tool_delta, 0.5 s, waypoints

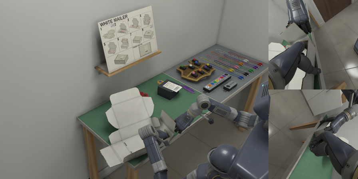R 271 1145 1195, -17 89 42, -72 17 -67, 0, tips 16 44 123, 24 53 125, 5 50 124, -10 40 60, -21 40 54. L 153 1176 1097, 2 100 6, -61 6 -79, 78, tips 15 0 124, 24 -93 124, 6 -93 125, -10 -40 66, -21 -39 60. Base. Camera 1952, 0 58 81, 100 -1 0

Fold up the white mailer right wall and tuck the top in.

R497497497494500503500t500501500i500499499m501501500r499501499l500501499 L501501515495502500506t500500500i501501501m499487502l500500499 B500500500
